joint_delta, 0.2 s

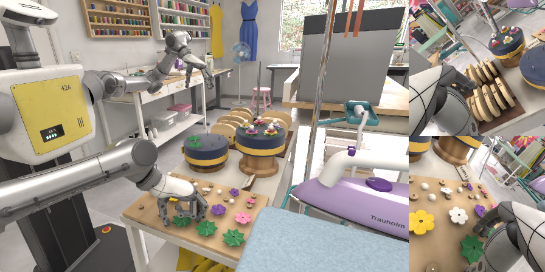R joints 67 52 -67 107 -122 58 -139, 589 -73 31, 0 0 -100, 84 54 0, 63, tips 12 11 134, 26 90 135, 7 90 136, -11 44 71. L joints -10 78 50 113 -94 96 -168, 402 502 270, 0 0 -100, -100 0 0, 104, tips 9 10 133, 25 -112 135, 6 -113 135, -11 -113 131. Torso joints 581. Base. Camera 831 -468 452, -36 85 -38, 93 37 -5

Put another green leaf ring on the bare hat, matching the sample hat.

R500500500500500500500491t501505500i500495500m500495500r500500500 B500500500
